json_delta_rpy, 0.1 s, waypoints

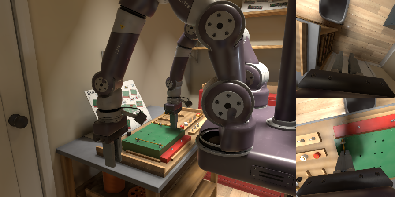R 406 -256 88, 0 0 -100, 1 100 0, 3. L 339 274 179, -1 0 -100, -11 99 0, 20. Base. Camera -47 684 494, 52 -82 -24, -84 -54 -3

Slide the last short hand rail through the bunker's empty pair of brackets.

{"right": {"position": {"x": -4.9, "y": 0.3, "z": 0.2}, "rotation": {"roll": -0.2, "pitch": 0.4, "yaw": 0.1}, "grip": 0.00}, "left": {"position": {"x": 0.3, "y": 0.6, "z": -0.3}, "rotation": {"roll": 0.4, "pitch": -0.2, "yaw": -0.1}, "grip": 0.23}, "base": {"forward": 0.1, "left": 0.4, "turn_left": 0.0}}
